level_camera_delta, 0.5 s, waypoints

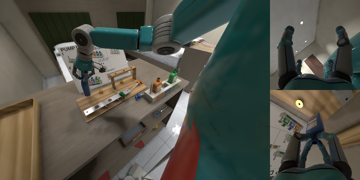R -271 265 399, -42 90 10, -78 -30 -55, 16, tips 0 -15 122, 14 0 122, 0 14 122, -16 0 122. L -185 -280 -72, 81 -57 -12, -3 17 -98, 126, tips 0 73 123, 73 0 123, 0 -73 123, -73 0 123. Base. Head -52 41. Camera 1211, 0 66 75, 100 0 0

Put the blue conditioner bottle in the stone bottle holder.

R586427522494532494484t500508496i491499496m499491496r510499495 L500500500 B500500500 E501500
